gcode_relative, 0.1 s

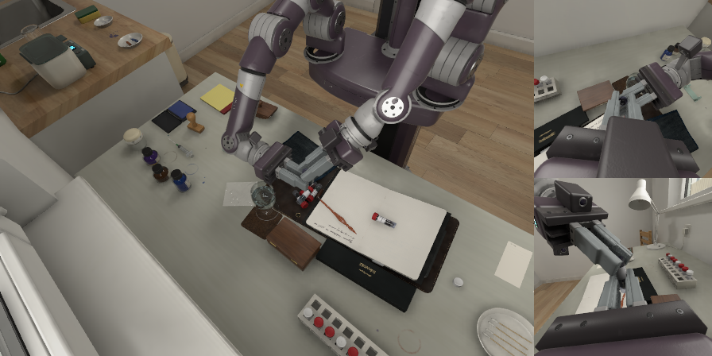R 496 84 168, -7 100 -4, 100 7 2, 15. L 493 85 204, 66 -43 -62, -55 -83 -1, 15. Camera 803 354 768, -35 -47 -81, -67 73 -14

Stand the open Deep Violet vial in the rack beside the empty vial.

T1 G91 G1 X0.0 Y0.0 Z0.0 A0.0 B0.0 C0.0 S0.0
T2 G91 G1 X0.0 Y-0.3 Z0.1 A0.0 B0.0 C0.0 S9.4
